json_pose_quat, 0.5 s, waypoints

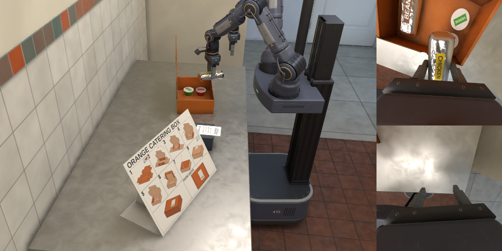R 280 -349 161, 0 0 -100, 0 -100 0, 70. L 424 -48 146, -1 0 -100, 27 -96 0, 56. Base. Camera 592 1837 1046, -2 -83 -55, -100 1 2
{"right": {"position": [0.280, -0.349, 0.161], "rotation": [0.001, -1.000, -0.001, 0.001], "gripper": 0.070}, "left": {"position": [0.424, -0.048, 0.146], "rotation": [0.000, -0.991, -0.134, 0.004], "gripper": 0.056}, "base": [0.000, 0.000, 0.000]}

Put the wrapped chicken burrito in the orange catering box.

{"right": {"position": [0.279, -0.349, 0.162]}, "left": {"position": [0.514, 0.008, 0.113], "rotation": [0.002, -1.000, -0.005, 0.000], "gripper": 0.054}}
